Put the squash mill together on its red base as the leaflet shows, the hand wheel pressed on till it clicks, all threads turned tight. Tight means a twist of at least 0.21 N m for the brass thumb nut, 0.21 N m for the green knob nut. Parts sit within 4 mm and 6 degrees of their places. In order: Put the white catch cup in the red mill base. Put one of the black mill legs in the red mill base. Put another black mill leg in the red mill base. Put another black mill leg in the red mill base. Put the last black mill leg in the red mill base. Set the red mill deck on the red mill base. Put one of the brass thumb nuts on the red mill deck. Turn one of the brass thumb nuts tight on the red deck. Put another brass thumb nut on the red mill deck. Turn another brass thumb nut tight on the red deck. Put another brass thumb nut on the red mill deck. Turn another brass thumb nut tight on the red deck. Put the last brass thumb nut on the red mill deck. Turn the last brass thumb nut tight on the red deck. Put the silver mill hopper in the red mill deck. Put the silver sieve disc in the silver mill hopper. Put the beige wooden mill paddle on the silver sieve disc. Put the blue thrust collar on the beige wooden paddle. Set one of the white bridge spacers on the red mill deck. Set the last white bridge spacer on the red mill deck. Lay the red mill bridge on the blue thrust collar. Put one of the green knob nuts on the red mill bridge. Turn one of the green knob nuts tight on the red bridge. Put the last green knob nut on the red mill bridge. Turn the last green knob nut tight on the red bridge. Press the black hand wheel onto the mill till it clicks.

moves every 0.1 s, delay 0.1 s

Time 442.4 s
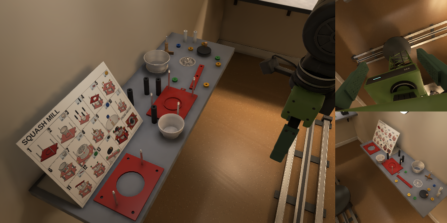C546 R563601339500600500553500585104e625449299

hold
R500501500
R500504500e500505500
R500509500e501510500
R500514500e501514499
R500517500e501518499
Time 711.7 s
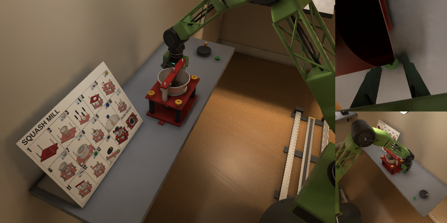C546 R513709512500600500410500543041e579567459

hold
hold
R500500499500500500460
hold
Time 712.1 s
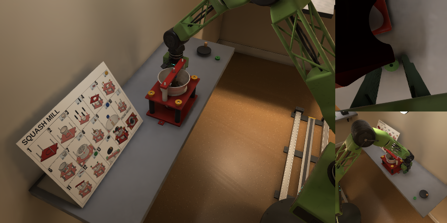C546 R513709512500600500410500543038e579567459

R500500500
hold
hold
hold
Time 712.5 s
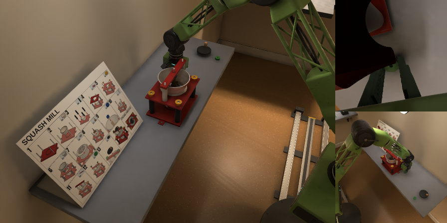C546 R513709512500600500410500543027e579567459

hold
hold
R500491500
R500480500
R500467500
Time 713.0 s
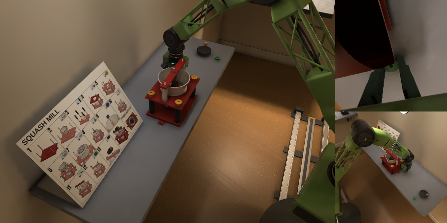C546 R513705512500600500410500543027e580565458

R500458500500499500500
R500452498500498500500
R501450497500497500500
R501451497499496500500
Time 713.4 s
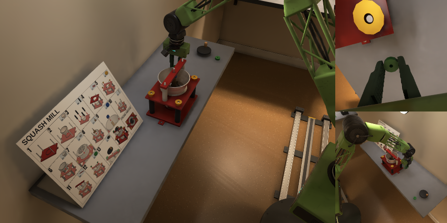C546 R513685511500600500409500541026e588556452

R501451497499494500500
R501451495500492500500
R502452492500490499500
R503453488500484500500
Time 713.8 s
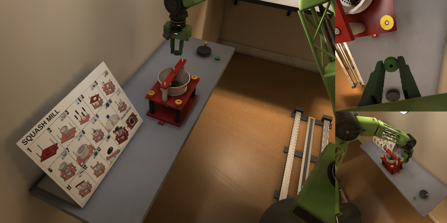C546 R514663509500600500404500530026e595548445

R504457485500478500500
R506467480500473500500
R506480477500469500500
R506491475500466500500
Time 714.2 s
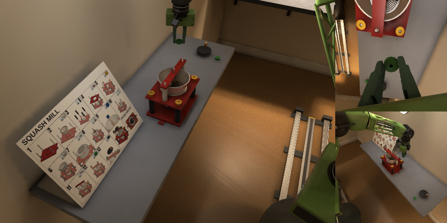C546 R516649501500600500401500490026e602541437

R506497475500466500500
R506501477500468500500
R506500479500471500500
R504499485500479500500
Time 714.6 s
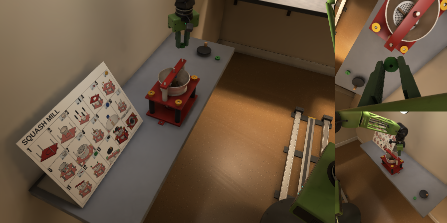C546 R519648490499600500417500444026e606537430

R502501491499487499500
R501501496499494499500
R501500499500498500500
hold
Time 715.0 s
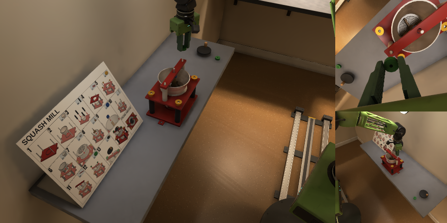C546 R519648488500600500425500434027e606537429

R500500500
R499501500
R500507500
R500515500
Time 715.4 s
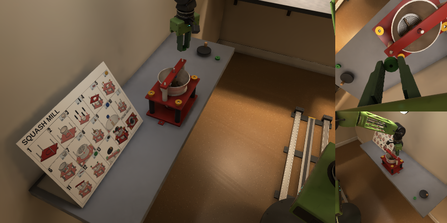C546 R519650488500600500425500434027e606537429

R500522500
R500523500
R500518499
R500512500
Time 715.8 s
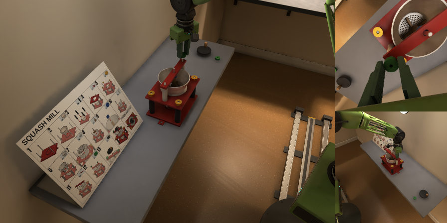C546 R519659488500600500424500434026e603539431

R500508500
R500507500
hold
hold
